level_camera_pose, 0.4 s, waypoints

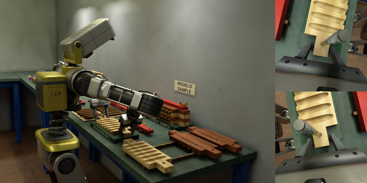R -44 495 1371, -25 88 41, 85 -1 53, 64. L -201 496 1623, 26 88 -41, -85 0 -53, 64. Base. Camera 1400, 1 19 98, 100 -3 0
R489624593475588541585499553064 L450624656526588459415500447064 B500500500

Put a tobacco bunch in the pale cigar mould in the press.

R489621593 L450621656525588459415500447064
